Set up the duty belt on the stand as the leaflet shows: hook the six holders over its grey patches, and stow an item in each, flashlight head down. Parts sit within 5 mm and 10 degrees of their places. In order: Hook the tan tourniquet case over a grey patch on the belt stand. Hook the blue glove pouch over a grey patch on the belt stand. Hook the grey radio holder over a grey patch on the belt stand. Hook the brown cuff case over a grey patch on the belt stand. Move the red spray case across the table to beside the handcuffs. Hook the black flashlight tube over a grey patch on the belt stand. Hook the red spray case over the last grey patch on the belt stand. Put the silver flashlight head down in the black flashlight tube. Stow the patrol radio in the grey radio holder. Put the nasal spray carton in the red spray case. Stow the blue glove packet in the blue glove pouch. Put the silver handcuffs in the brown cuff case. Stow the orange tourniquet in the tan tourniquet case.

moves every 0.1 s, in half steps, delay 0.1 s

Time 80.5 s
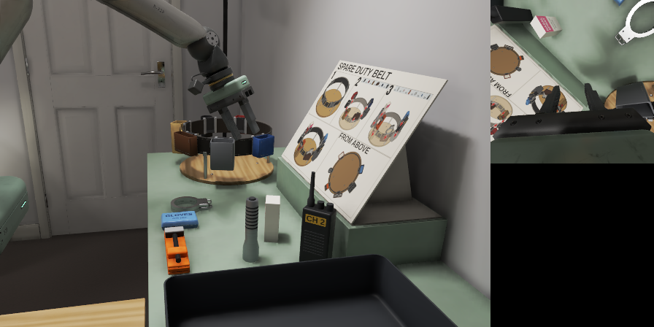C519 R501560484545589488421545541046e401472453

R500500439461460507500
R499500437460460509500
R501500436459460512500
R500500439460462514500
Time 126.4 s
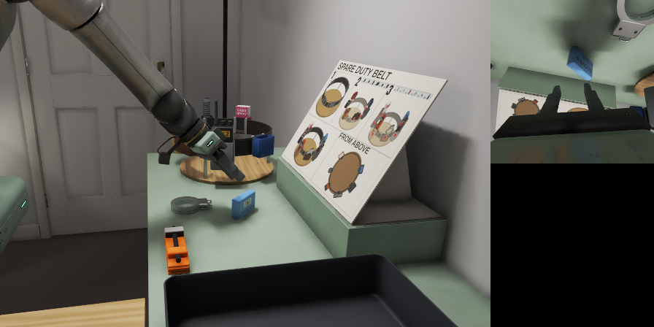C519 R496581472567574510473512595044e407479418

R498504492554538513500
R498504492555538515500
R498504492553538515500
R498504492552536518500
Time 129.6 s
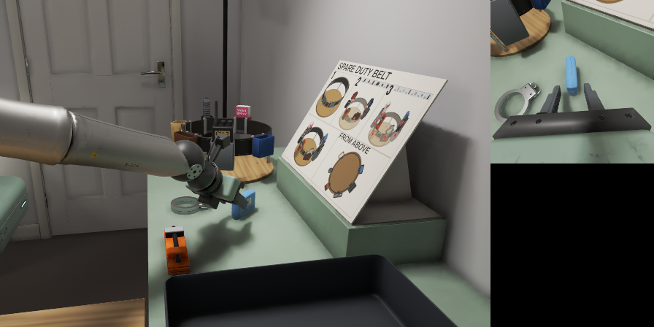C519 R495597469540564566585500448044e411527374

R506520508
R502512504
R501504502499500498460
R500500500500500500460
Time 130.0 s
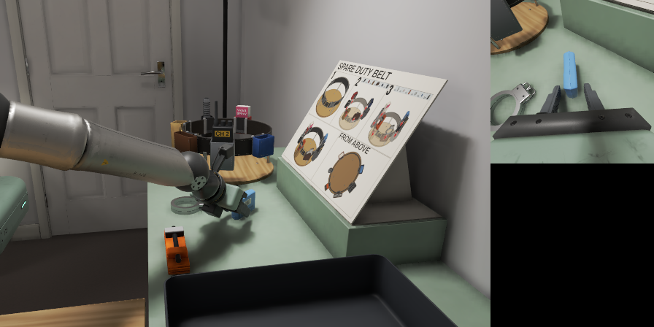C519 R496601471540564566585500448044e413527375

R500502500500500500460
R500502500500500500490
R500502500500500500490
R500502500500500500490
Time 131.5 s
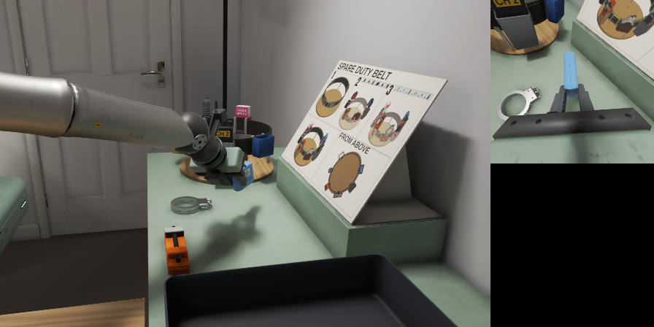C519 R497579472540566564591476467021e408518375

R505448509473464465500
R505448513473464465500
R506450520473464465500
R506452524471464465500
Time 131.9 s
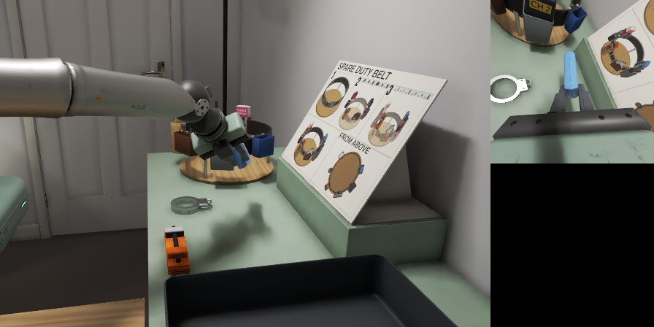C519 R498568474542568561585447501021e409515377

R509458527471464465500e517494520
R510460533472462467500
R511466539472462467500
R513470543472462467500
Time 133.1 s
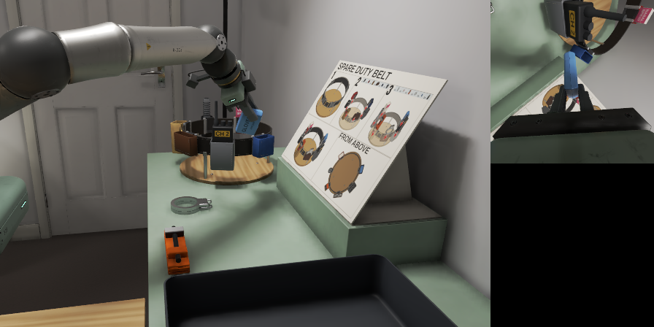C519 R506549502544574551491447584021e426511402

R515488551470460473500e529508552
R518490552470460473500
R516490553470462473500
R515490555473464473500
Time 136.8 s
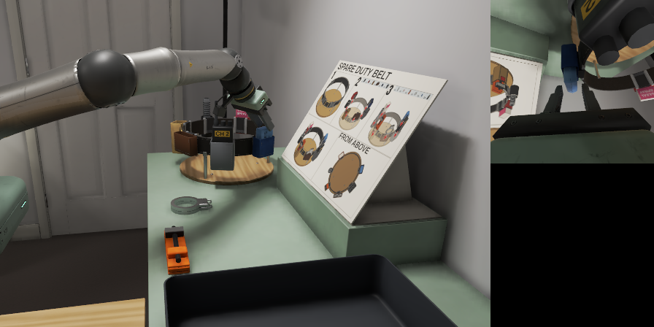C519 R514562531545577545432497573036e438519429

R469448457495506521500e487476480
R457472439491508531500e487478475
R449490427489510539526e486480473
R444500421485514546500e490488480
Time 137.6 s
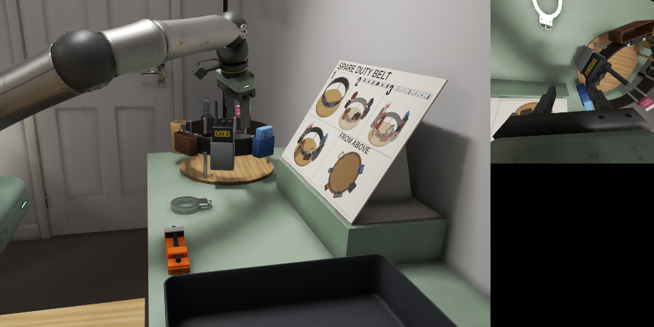C519 R493557501501597523454480587062e433512420

R459552433475516544500e513524504
R465568446473518543500e518532518
R467578463469516541500e524540533
R471582474468514539500
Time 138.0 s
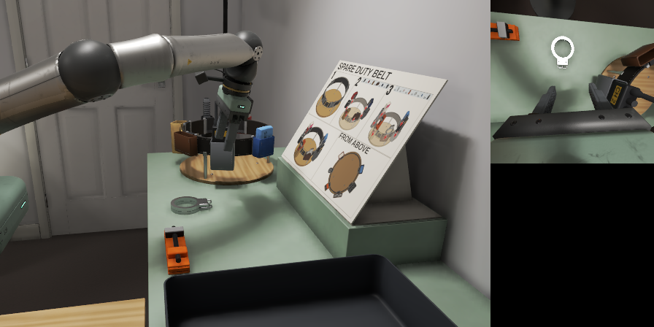C519 R485571489471596505471487595062e437519423

R473578482473512534500e519534546
R476572488477510525500e513522538
R482560491483506515500e506510529
R487544493491504509500e503506514
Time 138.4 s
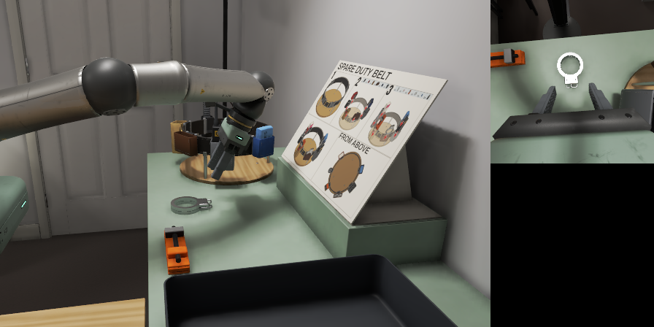C519 R479587486452588492480498598062e440524431

R494526496e502504504
hold
R498502501
hold
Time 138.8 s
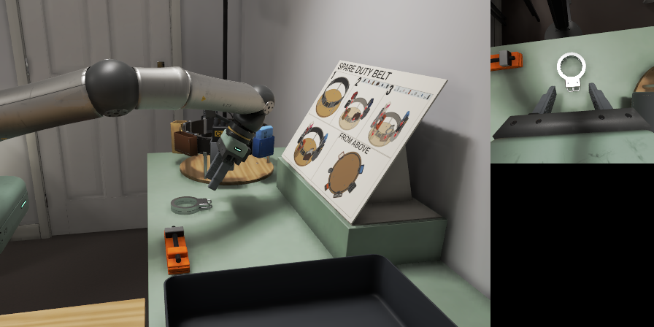C519 R478590486451587491481499598062e440525432

hold
R496516500
R490536498
R487548497498500501500
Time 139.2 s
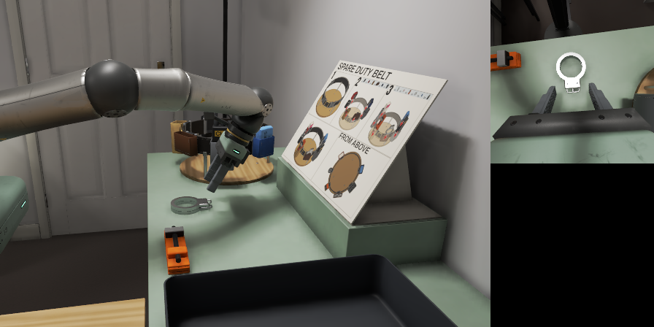C519 R477594485451587491481499598062e440526431

R486550498
R488542499e503522489
R492528497
R497516499
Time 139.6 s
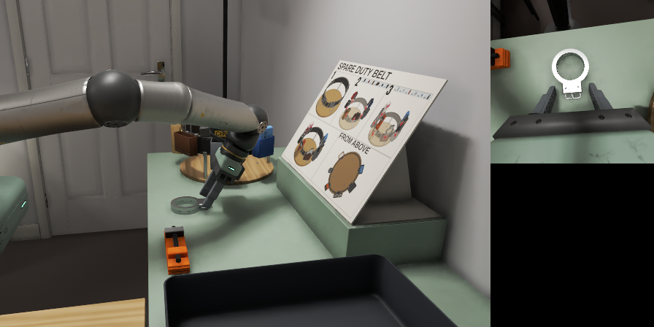C519 R475603485451586490481500598062e441530429

R498508501500500500460
R500502500500500500460
R499500498500500500460
R500500500500500500490
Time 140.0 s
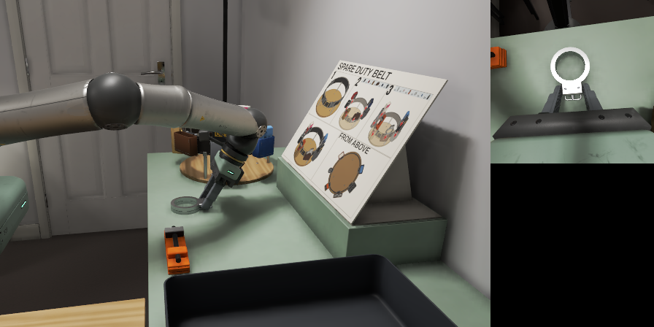C519 R474604485451586490481500598040e441530429

R500500500500500500490
R500500500500500500490
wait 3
R500482500
R500460500502500499500
R499440503506498495500
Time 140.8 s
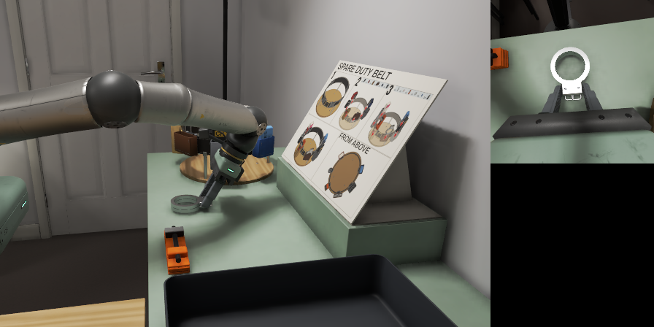C519 R474600485451587491481500598040e440528429

R500426504512496489500e481452472
R503422510521494480500e474450453
R503426514530492471500
R499430521534490465500
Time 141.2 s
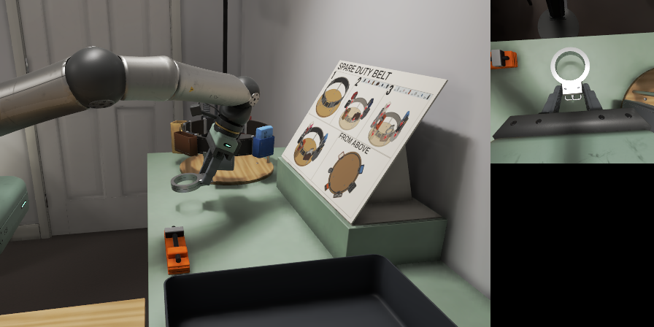C519 R475584487466594503476488596040e435516419

R498432526533490463500
R495436534532490461500e459460442
R490440541531490459500e459468447
R487446545528490459500e459468456
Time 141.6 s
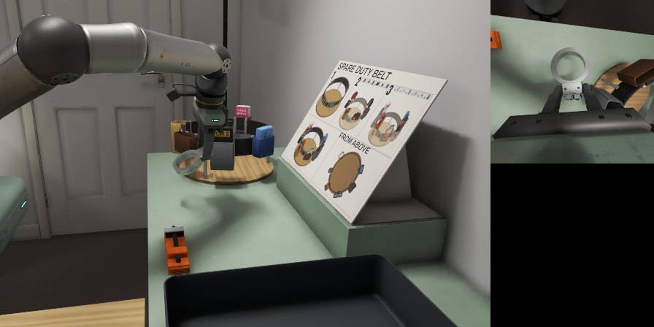C519 R474570495495597525462475589040e425506406

R485448550525490458500e461468464
R484450551525490456500
R481454550523490457500
R483462545517492464500
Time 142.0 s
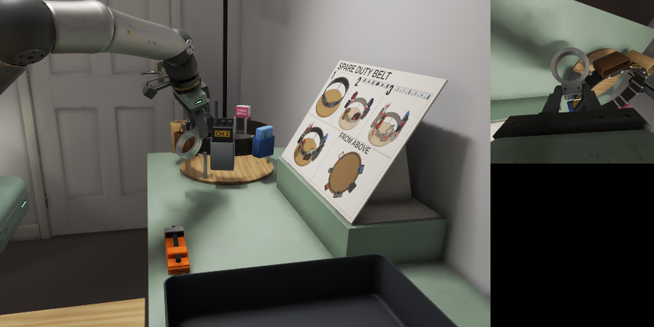C519 R470559506524587543447475581040e416497400

R488470538514494470500e475470499
R491478527511496478500e480478501
R493484517506498486500e486484503
R496492509503498492500e492492502
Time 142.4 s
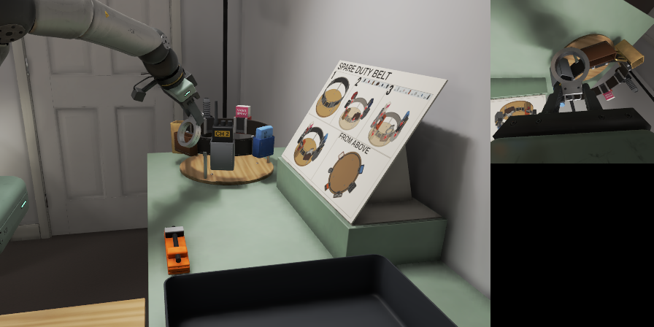C519 R468554512537578550440479577040e411492401

R499496503
hold
hold
R496492509503500492500
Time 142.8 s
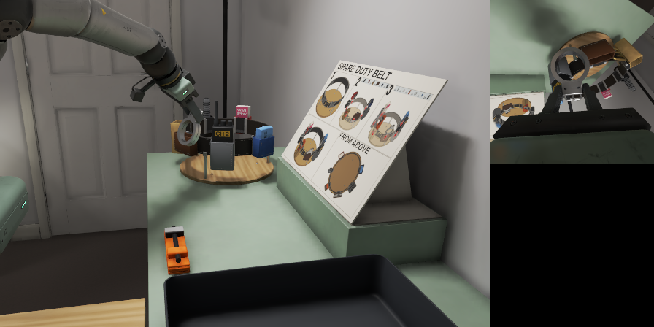C519 R467554512537577551439479576040e411491401

R492484520507500483500
R487474531510498472500e464450525
R484468540510496463500e458444537
R476466549509496461500e477464534
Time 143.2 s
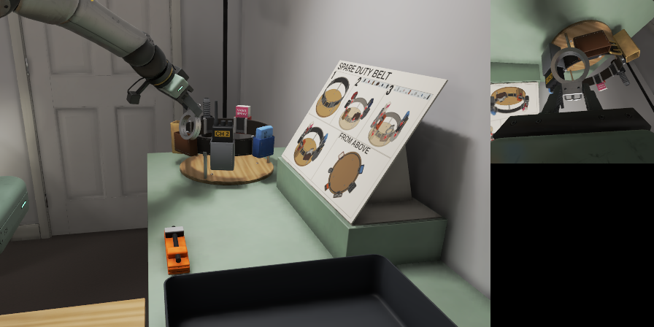C519 R465549519552565556435487575040e404481406

R470464556510498463500e513500520
R470474556510500472500e534518518
R472490550507500483500
R480514535503498492500
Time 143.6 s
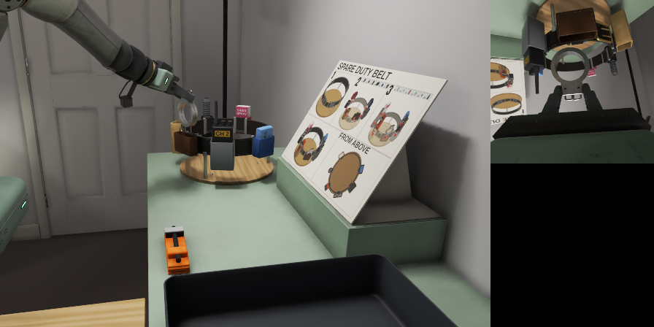C519 R459544531563549560432497574040e409483412

R490534516
R498536505502500499500
R498530501
R499528498
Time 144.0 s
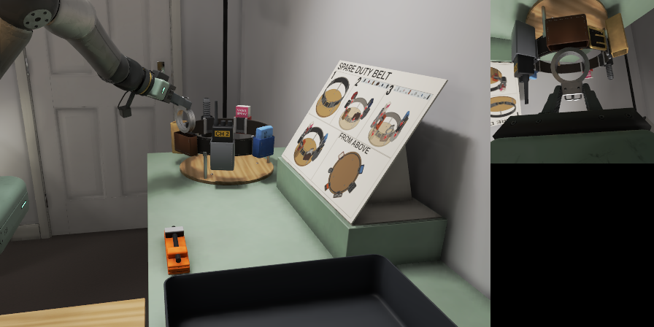C519 R457551533563547561432497573040e416489414

R500530500
R500538500
R499546498
R498540501
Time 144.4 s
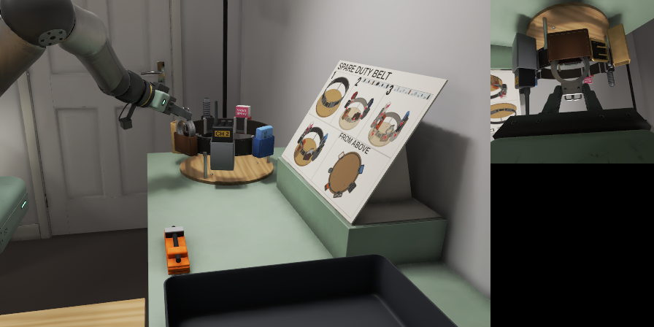C519 R457560533563547561432497573040e422496414

R500528500
R499514498
Re499498503
hold
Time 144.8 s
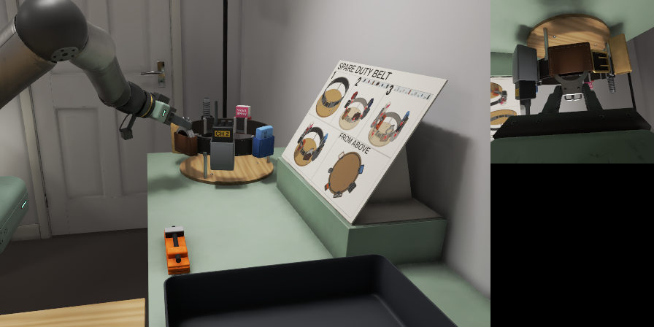C519 R458564533563548561432497573040e424499415

hold
R500500500500500500522
hold
hold
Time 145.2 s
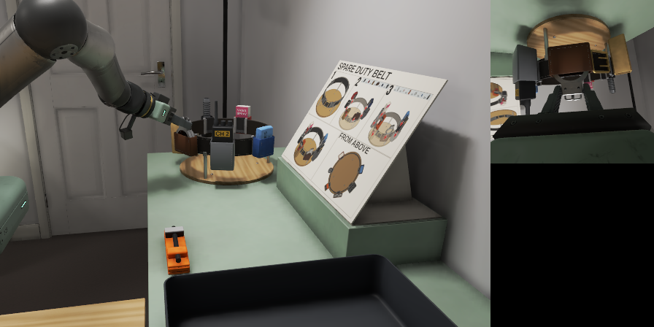C519 R457564533563548561432497573062e424499415

hold
R500498500
R498484496
R496464493
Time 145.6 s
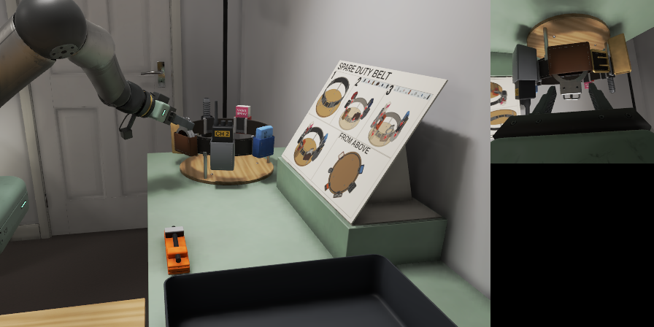C519 R457563533563548561432497573062e423498415

R494456480495500498500
R497460463487500497500
R498480445474500498500
R503506431462498497500e410416508
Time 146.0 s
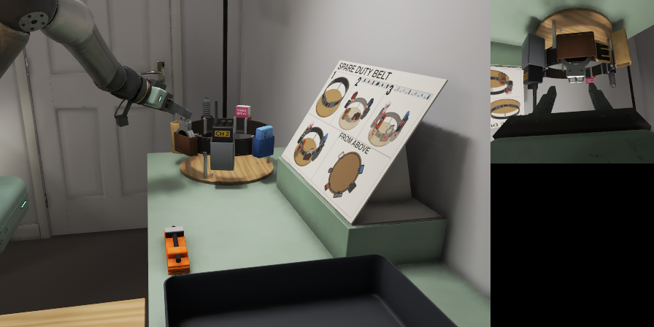C519 R457555525564553555432506573062e410484412

R506522429454496499500
R508528428448496500500
R506530429445494502500
R506530429444492504500e445458555
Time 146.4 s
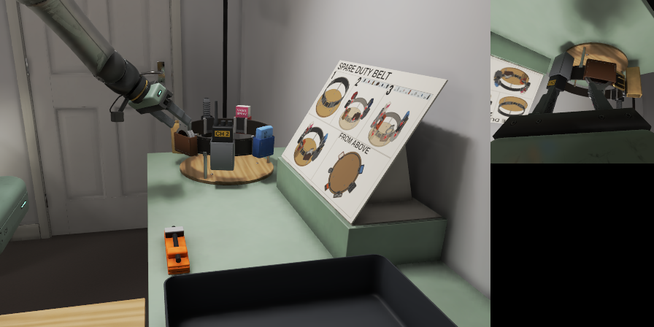C519 R458561509563570534429533563062e390467422

R507530431443490507500e481484532
R506532429444488509500e509502513
R503532431446488512500e525512501
R505532430446488517500e535518498
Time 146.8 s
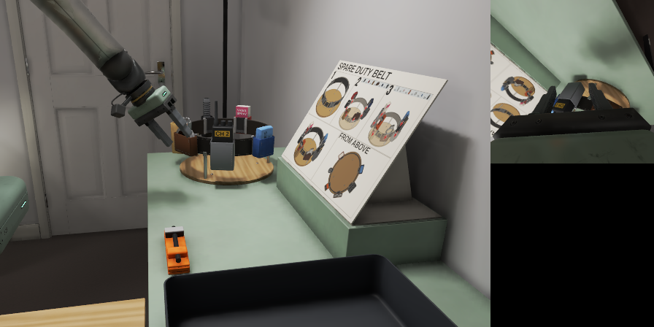C519 R459567493556582507422550538062e390466426

R503532431447486519500e540522500
R503532431449486519500
R505530430451486523500
R504530433451484527500
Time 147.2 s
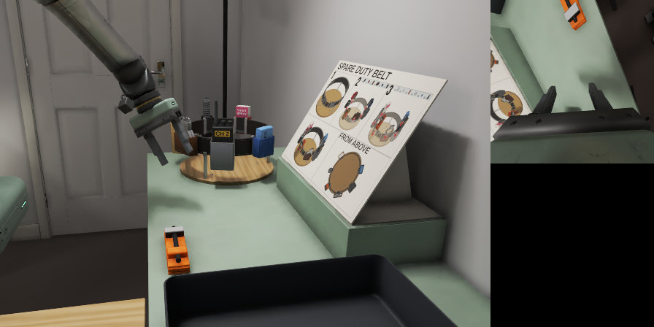C519 R460575478543588478412546509062e399471426

R504530433452484529500
R502530434455486530500e552536505
R502530434458486533500e553540502
R502532434461488534500e549540504
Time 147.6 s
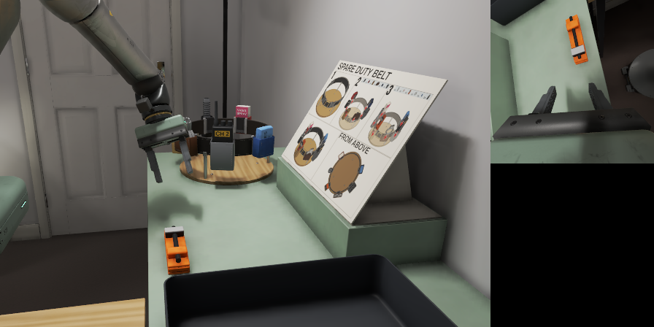C519 R461581463526584452404522486062e410479426

R503532440469490527500e539538502
R505532448477492521500e530532498
R504528460487496514500e522524495
R502524474492498506500
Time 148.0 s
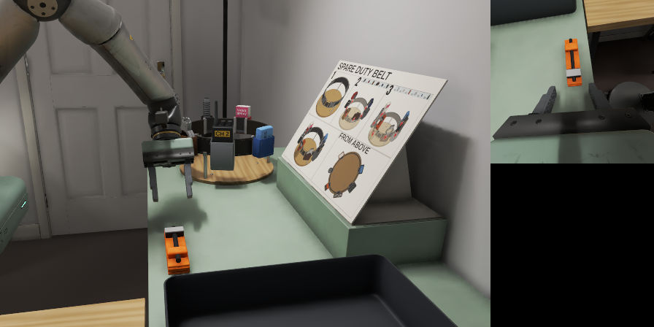C519 R462588451515578439403502478062e417486426

R502512486
hold
R500500500
hold
R499502498
R502514490501500502500
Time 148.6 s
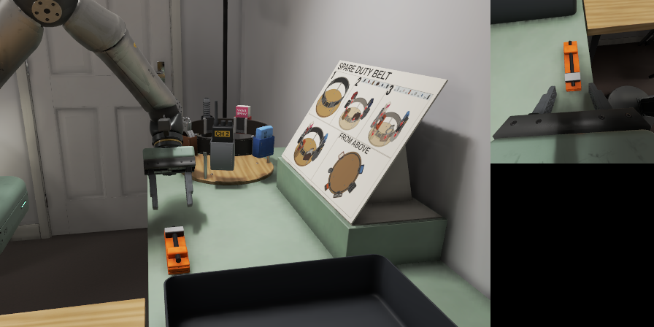C519 R462590449515577438403501477062e418487426

R503530480
R504544478
R503548480
R503542485e520528492
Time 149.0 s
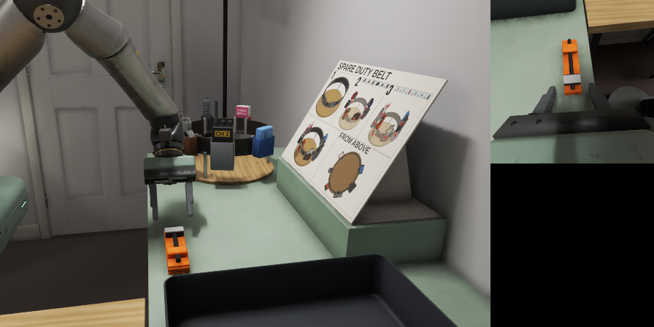C519 R462598445514577438403500478062e421491424

R502532490e516524492
R501516493
R499506498500500500460
R500502500500500500460
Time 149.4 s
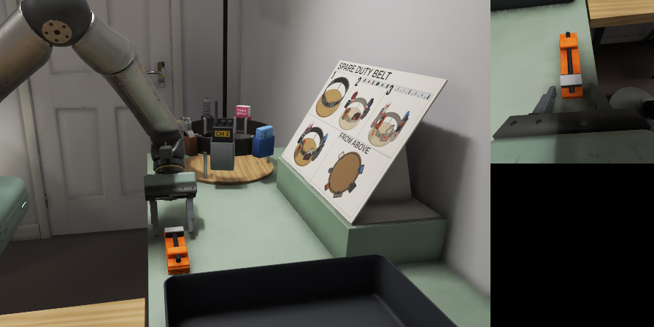C519 R463603443514577438403500477062e423495423

R502502499500500500460
R502502499500500500490
R500502500500500500490
R500500500500500500490
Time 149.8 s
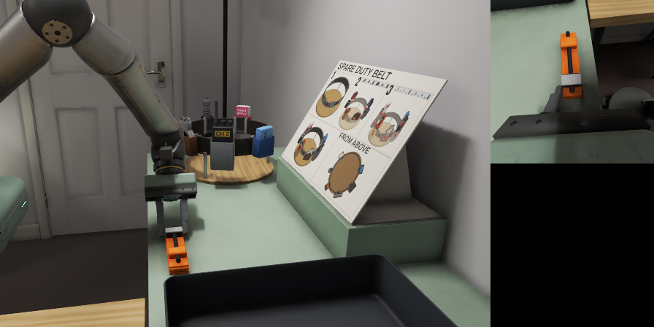C519 R463603443514577438403500478036e424495423

R500500500500500500490
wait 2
R499482503
R499462507
R495446530
R492440554e486474525
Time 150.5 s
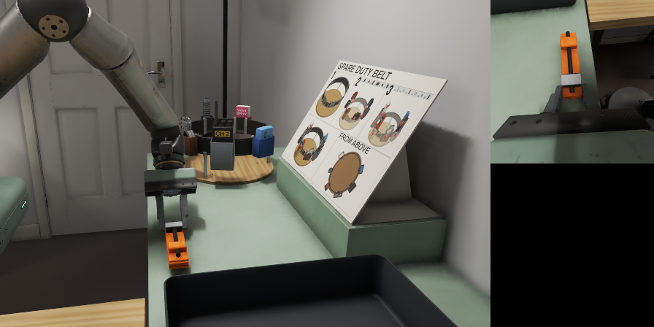C519 R463598444514577438403500478036e420490425

R488436578e491480536
R486434591e492482547
R486434599e494486555
R487436601e495490556
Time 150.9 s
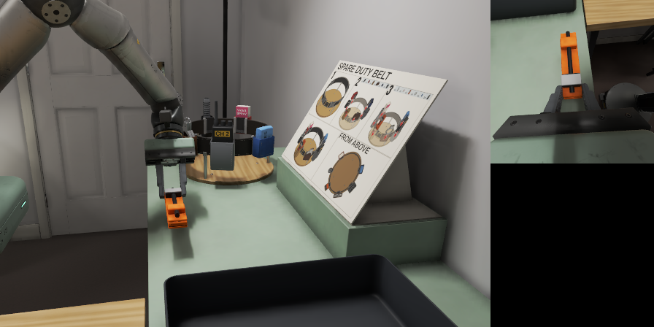C519 R460583462514577438403500478036e418486434

R486438599499500498500e496494558
R484438600502502495500e496494558
R487442592505510484500e491492556
R491448583509518473500e485488553
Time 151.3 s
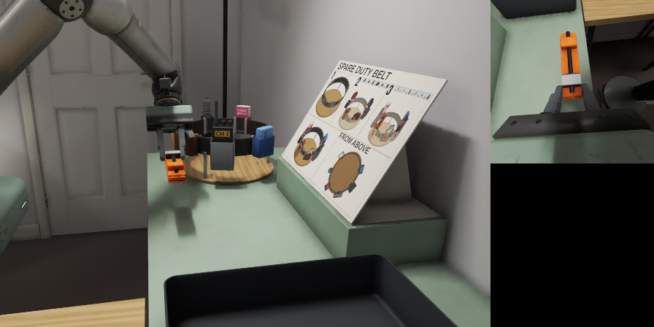C519 R457569485516577438402504479036e417484447

R493456573511524465500e480486544
R493462564516528460500e479484538
R494464559517530460500
R496466558519530459500
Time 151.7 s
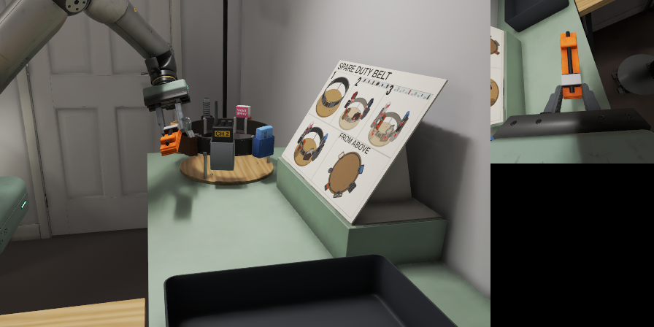C519 R455559501526577442405532501036e412481456

R496466558521528458500
R496464558522528459500
R496466558523530461500
R496466558525530462500e483496529
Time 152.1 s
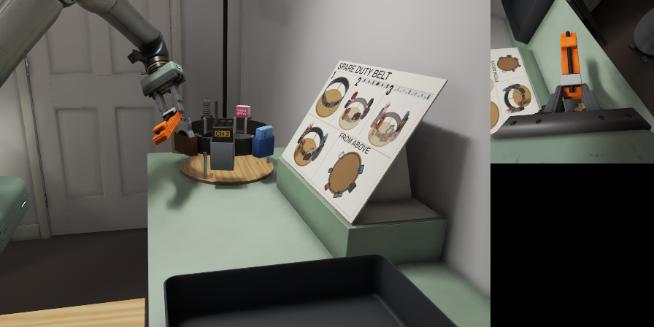C519 R454552514537577448423557528036e406478464

R494466559527528461500e484498526
R494466559528528463500
R495466561529528465500
R494466559531528464500
